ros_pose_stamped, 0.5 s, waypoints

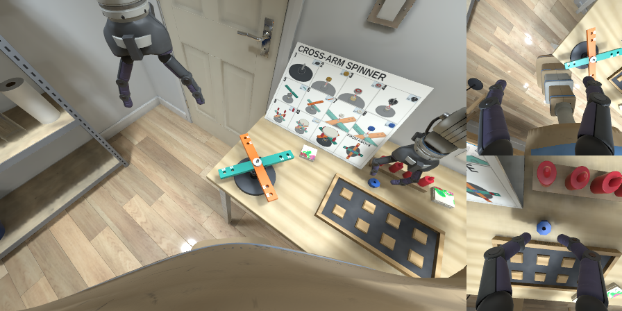R 309 -509 63, 0 0 -100, -58 -81 0, 44, tips 0 -31 146, 0 30 146. L 393 118 338, 0 0 -100, 0 -100 0, 126, tips 0 75 146, 0 -74 147. Base. Camera 89 -7 587, 54 -3 -84, -6 -100 0
right_pose: {position: {x: 0.3087, y: -0.5088, z: 0.0632}, orientation: {x: 0.952, y: -0.307, z: -0.001, w: 0.000}}
right_gripper: {position: 0.0439}
right_thumb: {thumb_x: 0.0000, thumb_y: -0.0306, thumb_z: 0.1463}
right_index: {index_x: 0.0000, index_y: 0.0299, index_z: 0.1460}
left_pose: {position: {x: 0.3926, y: 0.1176, z: 0.3376}, orientation: {x: -1.000, y: 0.000, z: 0.001, w: 0.001}}
left_gripper: {position: 0.1261}
left_thumb: {thumb_x: 0.0000, thumb_y: 0.0746, thumb_z: 0.1460}
left_index: {index_x: 0.0000, index_y: -0.0740, index_z: 0.1466}
base: {forward: 0.0000, left: 0.0000, turn_left: 0.000}

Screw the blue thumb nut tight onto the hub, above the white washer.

right_pose: {position: {x: 0.3104, y: -0.5095, z: 0.0175}, orientation: {x: 0.947, y: -0.322, z: -0.001, w: -0.001}}
right_gripper: {position: 0.0447}
right_thumb: {thumb_x: 0.0000, thumb_y: -0.0309, thumb_z: 0.1461}
right_index: {index_x: 0.0000, index_y: 0.0303, index_z: 0.1461}
left_pose: {position: {x: 0.3927, y: 0.1177, z: 0.3376}, orientation: {x: -1.000, y: 0.000, z: 0.001, w: 0.001}}
base: {forward: 0.0000, left: 0.0001, turn_left: 0.000}
